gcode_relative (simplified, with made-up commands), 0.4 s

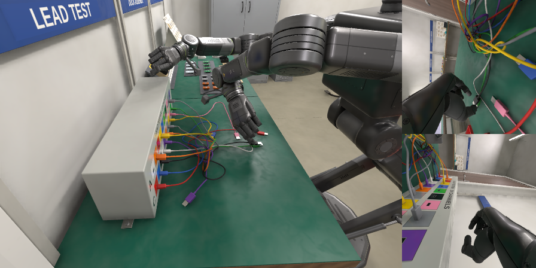R 728 -100 194, 84 34 -42, -17 91 38, 6, tips 17 32 106, 18 62 108, 6 43 74, -10 40 66, -21 39 59. L 389 71 34, -59 14 -80, -22 -98 -1, 13, tips 15 -27 124, 15 -66 126, 7 -44 74, -10 -40 66, -21 -39 59. Base. Camera 572 622 431, -2 -83 -56, -100 4 -2

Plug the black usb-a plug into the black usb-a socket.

T1 G91 G1 X0.0 Y0.0 Z0.0 A0.0 B0.0 C0.0 S6.1
T2 G91 G1 X0.2 Y-0.7 Z-3.5 A0.0 B0.0 C0.0 S12.6
